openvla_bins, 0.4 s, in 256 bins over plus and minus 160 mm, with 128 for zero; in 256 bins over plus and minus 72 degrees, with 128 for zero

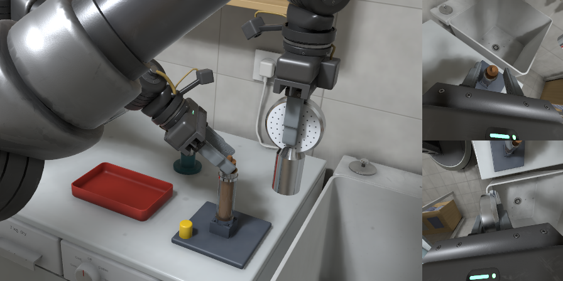R 118 -13 706, -6 89 46, 41 -40 82, 24. L 29 33 895, 72 62 30, -2 45 -89, 50. Base. Camera 608, 6 -89 -46

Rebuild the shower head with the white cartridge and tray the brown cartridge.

128 128 128 128 128 128 33 131 131 129 128 128 128 115 128 128 128
